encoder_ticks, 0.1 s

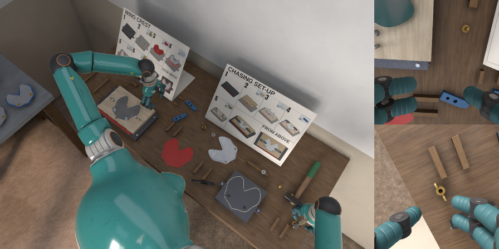R joints 89 80 -82 98 97 -78 -47, 479 -349 109, 0 0 -100, 11 99 0, 34, tips 0 -26 145, 12 25 146, -12 25 146. L joints 39 112 -42 121 -75 65 41, 332 426 116, 2 -7 -100, 97 26 0, 47, tips 0 37 137, 12 -27 131, -12 -27 131. Torso joints 468. Base. Camera 32 -259 1266, 26 39 -88, 80 -60 -2
3059,2963,1119,3166,3156,1166,1509,34,0,-26,145,12,25,146,-12,25,146,2497,3326,1574,3427,1199,2784,2516,47,0,37,137,12,-27,131,-12,-27,131,468,0,0,2048

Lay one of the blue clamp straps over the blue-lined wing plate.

3059,2963,1119,3166,3157,1166,1509,34,0,-26,146,12,25,147,-12,25,147,2510,3282,1595,3422,1171,2828,2380,37,0,28,130,12,-25,130,-12,-25,130,468,0,0,2048
